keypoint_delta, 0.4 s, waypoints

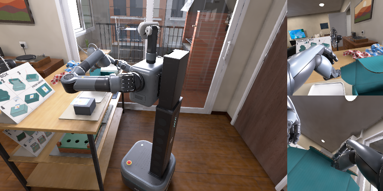R -387 453 1320, -94 34 -6, -34 -94 1, 0, tips 17 37 124, 24 53 126, 6 54 124, -13 53 121. L -435 468 1143, -35 79 50, 94 32 16, 30, tips 17 -24 123, 26 -70 125, 6 -70 124, -15 -70 121. Base. Camera 679, 2 52 85, 100 -4 0

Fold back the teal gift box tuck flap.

R478457501540560498530566499t503518494i499485495m500495498r500496498 L498501501505501500496498498t500500500i500501500m500500500r500500500 B500500500
